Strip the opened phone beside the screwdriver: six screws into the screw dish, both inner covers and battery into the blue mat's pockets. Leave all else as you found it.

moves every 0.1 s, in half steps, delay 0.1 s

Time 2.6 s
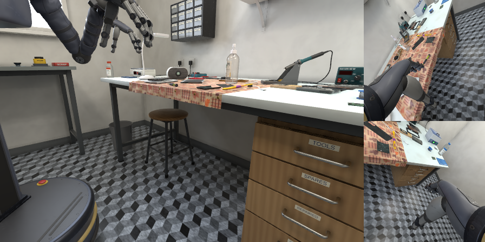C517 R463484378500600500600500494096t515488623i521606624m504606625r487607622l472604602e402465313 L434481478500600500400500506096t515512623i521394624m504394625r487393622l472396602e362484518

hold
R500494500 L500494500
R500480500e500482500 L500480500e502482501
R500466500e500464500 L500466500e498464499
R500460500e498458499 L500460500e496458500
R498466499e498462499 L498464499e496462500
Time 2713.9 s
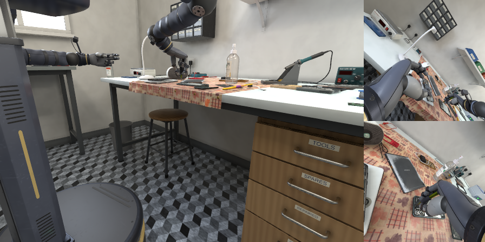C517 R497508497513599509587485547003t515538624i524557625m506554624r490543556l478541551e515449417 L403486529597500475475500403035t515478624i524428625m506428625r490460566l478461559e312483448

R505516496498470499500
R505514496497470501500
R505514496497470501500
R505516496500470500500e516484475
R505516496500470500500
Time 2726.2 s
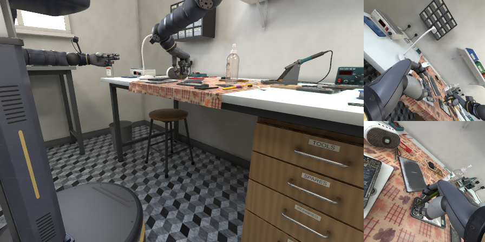C517 R497508497511599510580485558023t515528624i524566625m506566625r490540566l479539559e519445411 L403486529597500475475500403035t515478624i524428625m506428625r490460566l478461559e312483448

R498510503498576499500e443536566
R498510503498570499500e444532557
R499510502497556501500e455524545
R500510500497536501500e470514528
hold
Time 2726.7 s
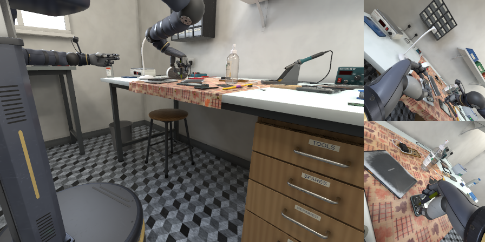C517 R497508498515599502599485502023t515528624i524566625m506566625r490540566l478539560e506453427 L403486529597500475475500403035t515478624i524428625m506428625r490460566l478461559e312483448

R501510498500504500500
hold
hold
R500510500
hold
hold
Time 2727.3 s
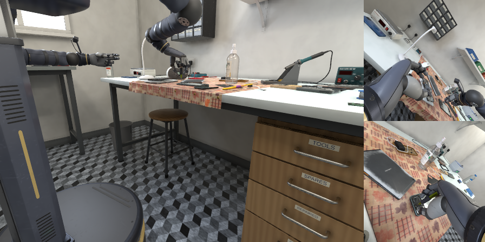C517 R497508498515599501599485498023t515528624i524566625m506566625r490540566l478539560e504454428 L403486529597500475475500403035t515478624i524428625m506428625r490460566l478461559e312483448

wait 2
Rt500505500i500497500m500496500
Ri500496500
Rt500505500i500496500m500496500
Rt500505500i499496500m500495500
Rt500505500i500496500
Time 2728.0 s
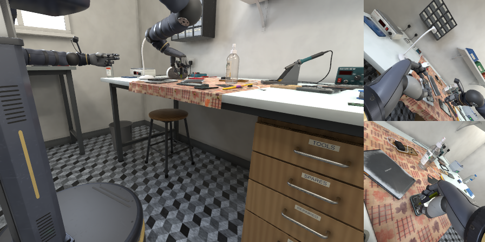C517 R497508498515599501599485498015t515533624i524563625m506562625r490540566l478539560e504454428 L403486529597500475475500403035t515478624i524428625m506428625r490460566l478461559e312483448

Ri500496500m500495500
Ri500495500
Rt501504498i499499499m500499499l501500499
Rt501512496i499496498m499496498r500500497l501501498
Rt502518493i498494497m499493496l501500497
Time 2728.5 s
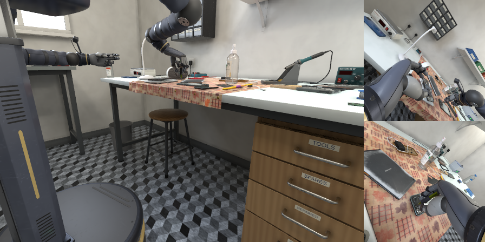C517 R497508498515599501599485498007t515536625i524558626m507557625r490540566l479539560e504454428 L403486529597500475475500403035t515478624i524428625m506428625r490460566l478461559e312483448

Ri499493497r500500497l501500497
R501512498t502517494i498492498m500493497r500500497l501500497
R502514497r500500497
R504514498499496502500i498492497m500495498r500500497l500500498
R504516498499492502500i499491497r500500497l500500498
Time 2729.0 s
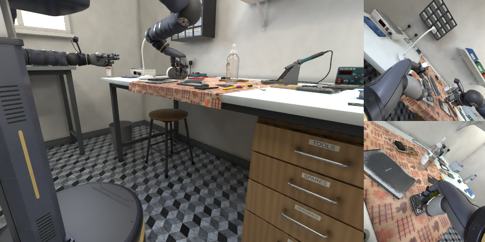C517 R497508498515599501599485498003t515539624i523559625m506555624r490540562l479539555e504454428 L403486529597500475475500403035t515478624i524428625m506428625r490460566l478461559e312483448

R504514498497490501500l500500498
R502514497498486499500r500501497l500501498
R504516498500482500500
R505514496499480502500
R505514496499476502500r499501499l500501499
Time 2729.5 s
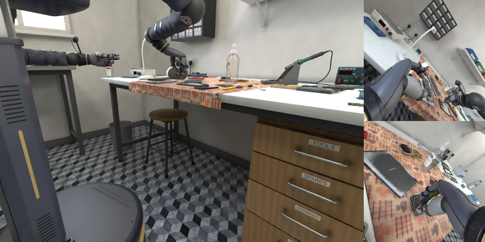C517 R497508497515599503598485510003t515539624i524558625m506555624r490540558l479540552e507453426 L403486529597500475475500403035t515478624i524428625m506428625r490460566l478461559e312483448

R504516498497474501500
R502514497497472501500
R503514495500470500500t501516494r500502499l500501499
R505516496500470500500e523486475
R504516498497470501500
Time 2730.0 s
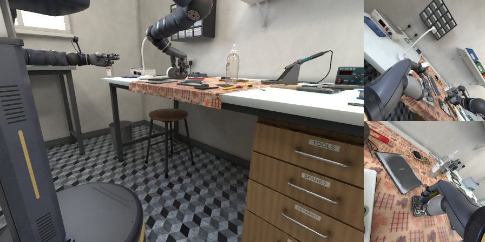C517 R497508497514599507593485534002t515539624i524558625m506554624r490542557l478541551e512451420 L403486529597500475475500403035t515478624i524428625m506428625r490460566l478461559e312483448

R504514498497470501500
R505514496499470502500t501515494m500497498
R505516496499470502500
R502516497497470501500
R504514498498470499500
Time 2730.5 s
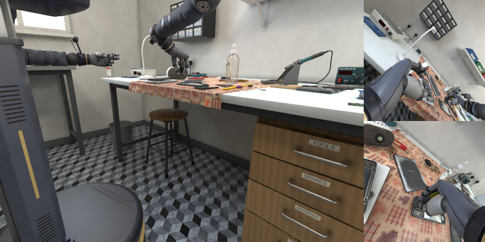C517 R497508497511599510580485559002t515539624i524558625m506555624r490543556l478542551e518446413 L403486529597500475475500403035t515478624i524428625m506428625r490460566l478461559e312483448

R504514498500470500500t502516494i497490496m500495499
R505514496499470502500e516482475
R504514498499470502500
R504516498499470502500
R504516498497470501500
